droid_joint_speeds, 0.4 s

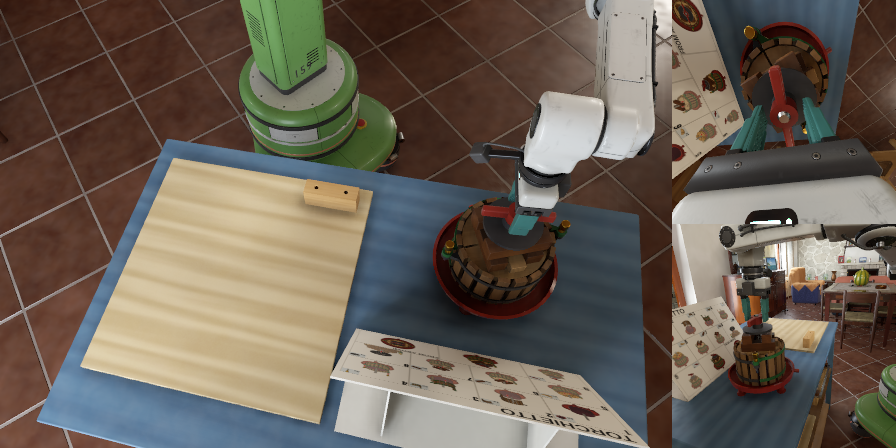R joints -22 106 98 78 -107 -85 -96, 845 -185 245, 0 0 -100, -66 75 -1, 52. Torso joints 346. Base. Camera 999 -658 1014, -39 27 -88, 65 76 -5

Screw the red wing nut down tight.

[0.00, 0.00, 0.00, -0.01, 0.00, 0.00, 0.00, 0.87, 0.000, 0.000, 0.000, 0.000]
